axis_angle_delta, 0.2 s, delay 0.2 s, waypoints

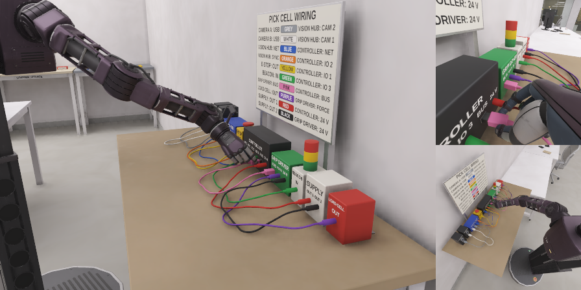R 468 -608 45, 54 -25 -80, -41 -91 1, 4, tips 13 27 104, 20 50 106, 6 38 53, -8 36 47, -18 35 43. Base. Camera -271 -1308 417, 62 72 -30, 75 -66 -2

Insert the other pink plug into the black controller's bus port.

position: 0.5 0.3 0.0; rotation: 0.49 -0.10 0.87 0.8; gripper: 0.0; thumb: 0.5 2.7 -1.3; index: -0.1 -2.9 -1.6; middle: 0.0 0.0 0.0; ring: 0.0 -0.1 0.0; little: 0.1 -0.1 0.1
base: 0.0 0.0 0.0
